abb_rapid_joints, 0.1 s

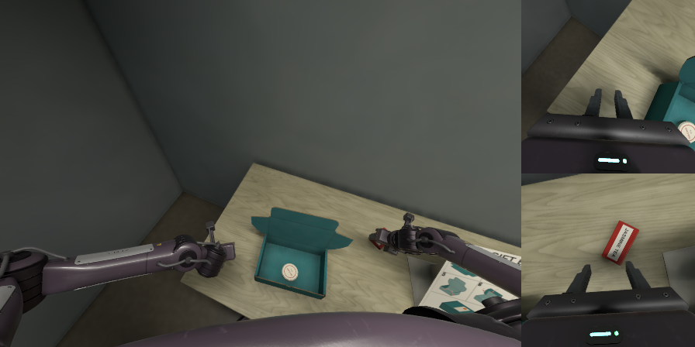R joints -11 68 -30 83 -23 -21 105, 377 -520 76, 34 -16 -93, -53 -85 -5, 64. L joints 47 40 -100 104 -26 -60 121, 405 103 121, 47 1 -88, 2 -100 0, 24. Torso joints 934. Base. Camera 131 -11 861, 64 -7 -77, -11 -99 0
T_ROB_R: MoveAbsJ [-11.3,68.1,-30.1,82.6,-22.9,-20.7,104.6], vmax, fine, tool0;
T_ROB_R: g_MoveTo 64.0;
T_ROB_L: MoveAbsJ [47.0,39.9,-99.7,103.8,-25.9,-59.6,121.5], vmax, fine, tool0;
T_ROB_L: g_MoveTo 23.8;
Set_torso [934.4];
Set_base [0.0,0.0,0.0];

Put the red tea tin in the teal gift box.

T_ROB_R: MoveAbsJ [-4.9,62.4,-27.9,75.2,-30.1,-25.8,109.8], vmax, fine, tool0;
Set_base [0.1,0.1,0.0];
